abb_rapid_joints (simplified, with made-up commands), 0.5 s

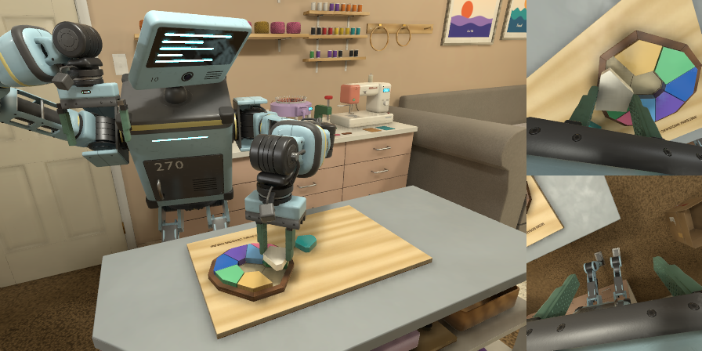R joints 156 40 -84 109 -54 106 -104, 390 -166 1142, 0 0 -100, 0 -100 0, 110. L joints 121 26 -81 67 87 -99 5, 632 194 932, -1 0 -100, -59 -81 0, 46. Torso joints 357. Camera 1156 67 1302, -92 18 -35, 21 98 -3
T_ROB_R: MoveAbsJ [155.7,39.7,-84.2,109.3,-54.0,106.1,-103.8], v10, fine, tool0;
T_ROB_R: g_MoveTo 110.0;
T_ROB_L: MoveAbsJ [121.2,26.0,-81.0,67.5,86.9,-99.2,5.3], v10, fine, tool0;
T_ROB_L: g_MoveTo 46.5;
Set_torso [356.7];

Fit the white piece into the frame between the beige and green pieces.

T_ROB_L: MoveAbsJ [120.0,24.1,-81.1,64.6,85.8,-97.5,7.2], v40, fine, tool0;
T_ROB_L: g_MoveTo 36.7;
